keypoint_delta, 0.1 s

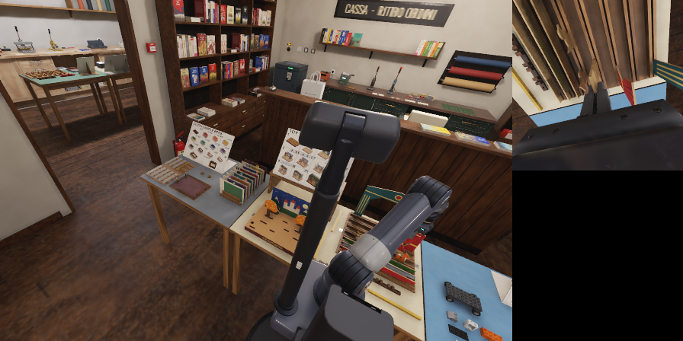R 849 823 680, -1 100 0, 52 0 85, 3. Base. Camera 972, 5 58 81, 100 -9 0

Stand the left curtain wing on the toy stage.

R478467506502500505498500497 B500500500
